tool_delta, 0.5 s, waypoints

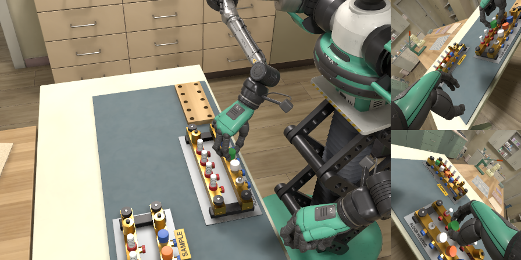R 91 799 853, -2 100 0, -82 -2 -57, 18, tips 16 29 124, 24 63 126, 6 63 125, -10 42 56, -22 41 51. L 231 776 550, 0 100 1, 98 0 -20, 42, tips 15 -18 124, 24 -75 126, 6 -75 125, -9 -40 66, -21 -39 60. Base. Camera 945, 0 65 76, 100 0 0

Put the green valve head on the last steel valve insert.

R540496538499500500485t501514496i499493498m501493497r500500500l501499500 L500500500500500500499t500500500i499501500m500500500r500500500l500500500 B500500500
